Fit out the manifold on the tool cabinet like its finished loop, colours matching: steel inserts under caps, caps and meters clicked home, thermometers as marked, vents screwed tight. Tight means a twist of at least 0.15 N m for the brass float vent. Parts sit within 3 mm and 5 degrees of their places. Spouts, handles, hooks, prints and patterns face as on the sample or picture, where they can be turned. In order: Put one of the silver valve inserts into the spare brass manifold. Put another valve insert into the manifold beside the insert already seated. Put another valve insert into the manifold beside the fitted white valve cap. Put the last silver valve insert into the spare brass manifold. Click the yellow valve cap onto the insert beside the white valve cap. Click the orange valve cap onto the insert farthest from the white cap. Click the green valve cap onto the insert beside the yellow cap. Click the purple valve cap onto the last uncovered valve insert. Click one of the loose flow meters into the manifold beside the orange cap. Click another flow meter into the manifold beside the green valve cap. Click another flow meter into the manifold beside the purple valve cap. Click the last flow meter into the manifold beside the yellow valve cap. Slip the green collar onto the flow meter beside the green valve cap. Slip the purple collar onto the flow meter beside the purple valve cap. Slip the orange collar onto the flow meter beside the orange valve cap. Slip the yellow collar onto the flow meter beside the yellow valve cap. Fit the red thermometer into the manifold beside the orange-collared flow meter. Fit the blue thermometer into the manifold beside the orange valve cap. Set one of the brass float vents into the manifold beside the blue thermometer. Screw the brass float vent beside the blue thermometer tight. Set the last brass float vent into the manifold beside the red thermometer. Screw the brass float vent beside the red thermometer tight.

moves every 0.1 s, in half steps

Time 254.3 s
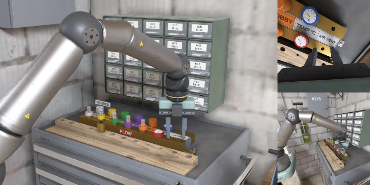C516 R529613511500600500600500504037e465522456

R499500502498392499500
R500500500498392499500
R500500500500392500500
R500500500499392502500
R500500500500394500500
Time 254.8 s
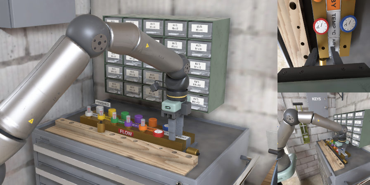C516 R529613511500600500549500587037e470524450

R500500500500392500500
R500500500500392500500
R500502500500392500500
R500500500500392500500e523512475
R500500500500406500500
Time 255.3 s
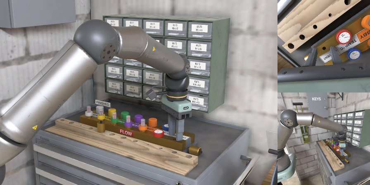C516 R529613511500600500451500587037e475526444

R500500500500448500500
R500500500500484500500
hold
R500500500500500500495
hold
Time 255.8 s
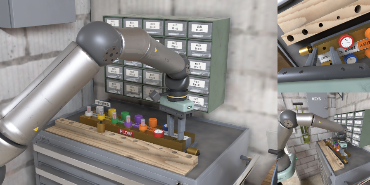C516 R529613511500600500439500579032e477527443

R500500500500502500495
R500502500500502500495
R500500500500500500495
R500500500500500500495
R500500500500500500495
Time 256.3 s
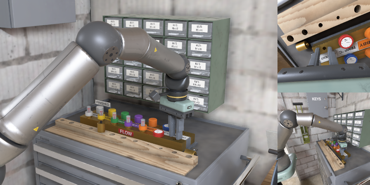C516 R529613511500600500439500579019e477527443

R500500500500500500495
R500500500500500500495
R500500500500500500495
R500500500500500500495
hold
